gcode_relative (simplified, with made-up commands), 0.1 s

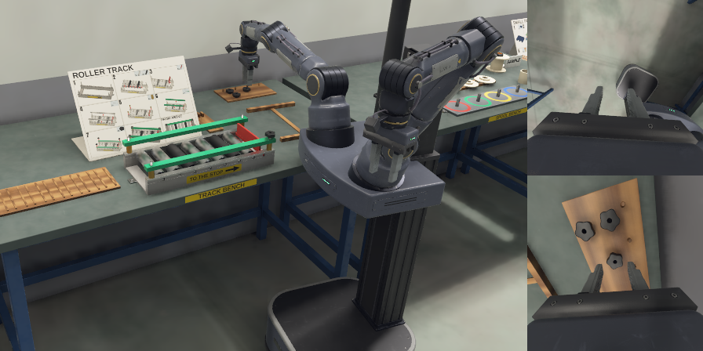R 83 -838 58, 0 0 -100, -1 -100 0, 44. L 267 446 333, 0 0 -100, 34 -94 0, 43. Base. Camera 1012 1426 981, -36 -79 -49, -92 38 6

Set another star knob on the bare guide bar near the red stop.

T1 G91 G1 X0.3 Y0.1 Z-4.6 A0.0 B0.0 C0.2 S43.5
